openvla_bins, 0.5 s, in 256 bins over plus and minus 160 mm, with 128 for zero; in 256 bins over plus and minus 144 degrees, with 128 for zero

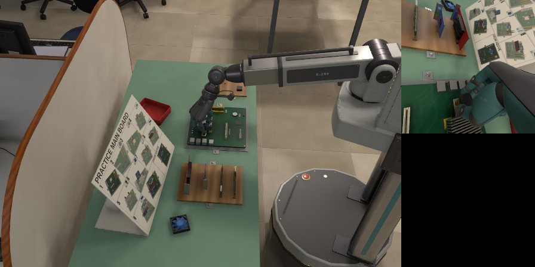R 14 -24 1664, 9 66 75, -71 57 -41, 16, tips 14 31 122, 24 61 123, 5 63 122, -8 29 71, -16 30 61. Base. Camera 1228, 0 -71 -71

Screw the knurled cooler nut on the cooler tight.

127 128 129 129 166 166 4 128 128 128 128 128 128 128 128 128 128 128 126 128 128 126 128 128 128
